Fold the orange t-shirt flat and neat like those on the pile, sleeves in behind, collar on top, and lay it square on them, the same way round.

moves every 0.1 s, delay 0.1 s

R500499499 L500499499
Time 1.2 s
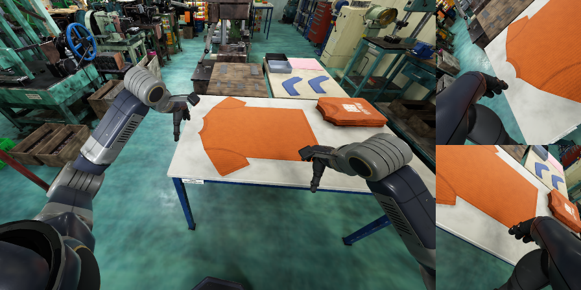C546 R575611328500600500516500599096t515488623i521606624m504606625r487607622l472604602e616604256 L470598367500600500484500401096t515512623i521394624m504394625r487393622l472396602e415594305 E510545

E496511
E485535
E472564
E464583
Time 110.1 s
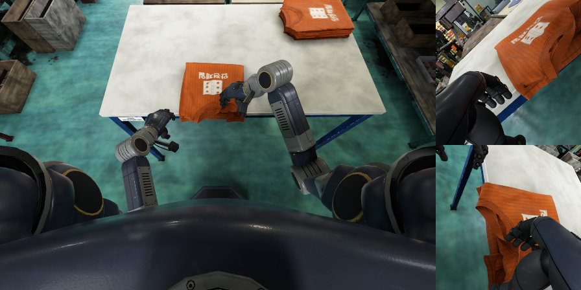C569 R518639340508600494420510560068t515506625i521590626m504588625r487588622l472590609e572624274 L454654327504597525485526405059t515490624i521416625m504416625r487415622l472413609e468622217 E500569

R506496522499506499500t501513499i500493500m500495499
R504498520499506498500t500500499i500501500m500499500
R502500518500505499500t500505500i500497500m500497500
R501502516500503499500t499493500i500500499m500501500
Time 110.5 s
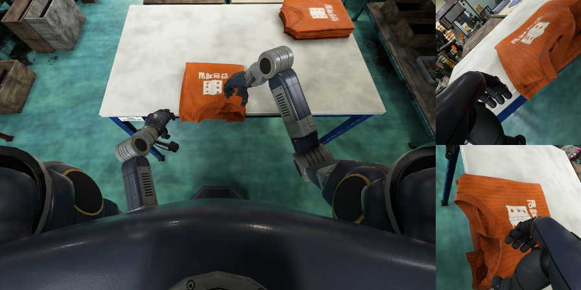C569 R521638349509599491426513566054t516515624i521584626m504584625r487586622l472587609e573620282 L454654327504597525485526405059t515490624i521416625m504416625r487415622l472413609e468622217 E500569

R500507514
R499512513
R499516512t500498500
R499518511
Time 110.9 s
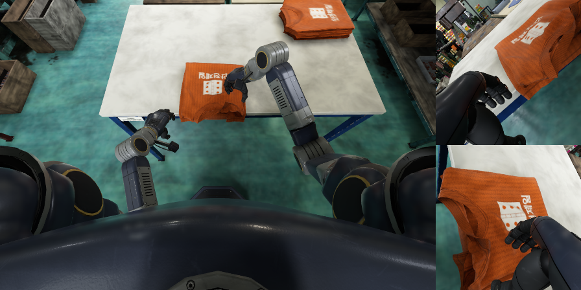C569 R521641357510599490428514568059t515510624i521584625m504584625r487585622l472587609e572618286 L454654327504597525485526405059t515490624i521416625m504416625r487415622l472413609e468622216 E500569

R499518505
R499516498
R500513494
R500511492
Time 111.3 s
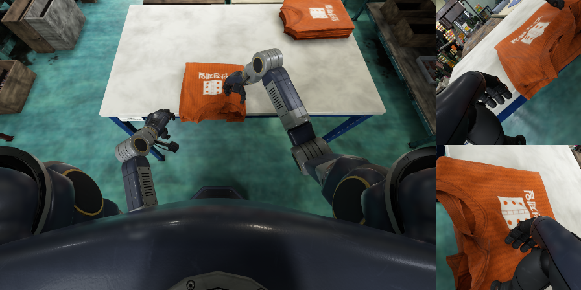C569 R521649360510599490428514568060t515509624i521584625m504585625r487585622l472587609e571618285 L454654327504597525485526405059t515490624i521416625m504416625r487415622l472413609e468622216 E500569

R500507491
R500505488
R500503485
R500502482
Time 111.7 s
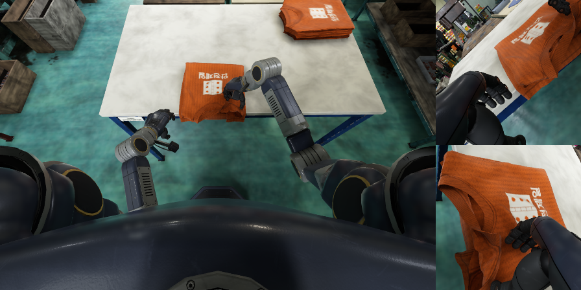C569 R521653356510599490428514568060t515509624i521584625m504585625r487585622l472587609e571621280 L454654327504597525485526405059t515490624i521416625m504416625r487415622l472413609e468622216 E500569

R500501479
R500501478e500508482
R501502480e500507482
R501503481e497506482
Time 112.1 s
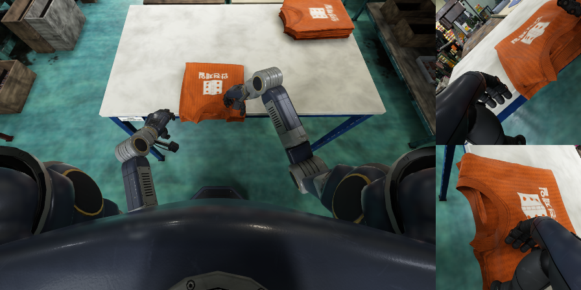C569 R521654348510599491428514568060t515509624i521584625m504585625r487585622l472587609e571625273 L454654327504597525485526405059t515490624i521416625m504416625r487415622l472413609e468622217 E500569

R500504482e496506482
R500505483
R501506483500500500500
R501506483
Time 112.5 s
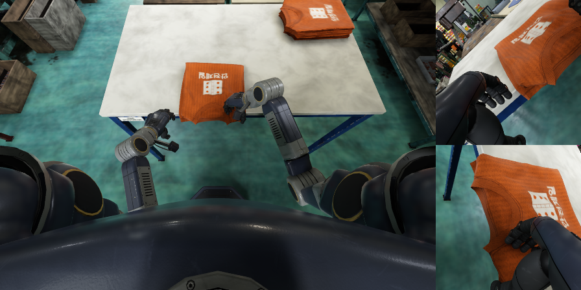C569 R521656340510599491428514568060t515509624i521584625m504585625r487585622l472587609e569627264 L454654327504597525485526405059t515490624i521416625m504416625r487415622l472413609e468622217 E500569

R501505483
R501505482
R501506481
R502506481
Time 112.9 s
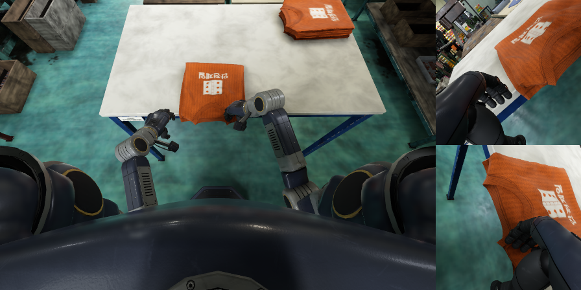C569 R522658334510599491428513569060t515509624i521584625m504585625r487585622l472587609e565630255 L454654327504597525485526405059t515490624i521416625m504416625r487415622l472413609e468622217 E500569

R502506481
R501505482
R500503489
R500501496
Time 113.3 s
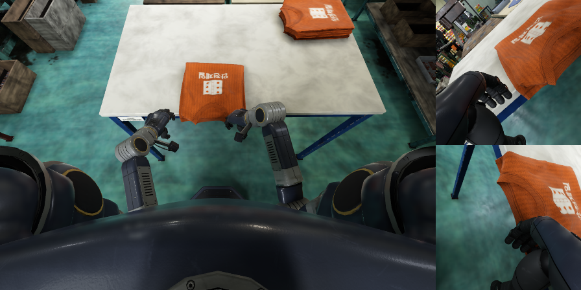C569 R523661326510599491429513569060t515509624i521584625m504585625r487585622l472587609e558630244 L454654327504597525485526405059t515490624i521416625m504416625r487415622l472413609e468622217 E500569

hold
hold
hold
hold
